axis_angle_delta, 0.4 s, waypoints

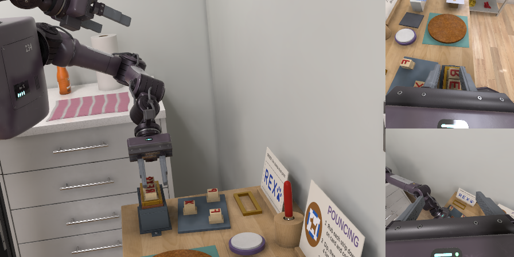R 399 -45 514, 56 67 -49, 81 -56 16, 110. L 453 -31 119, 25 -69 -68, -94 -35 0, 40. Base. Camera 875 -1249 658, -24 92 -31, 97 22 -10

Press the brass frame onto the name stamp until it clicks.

right position: 0.1 0.0 0.0; rotation: -0.61 0.78 -0.11 0.1
left position: 13.1 8.9 -3.5; rotation: 0.94 0.35 0.00 18.1
base: 0.0 0.0 0.0
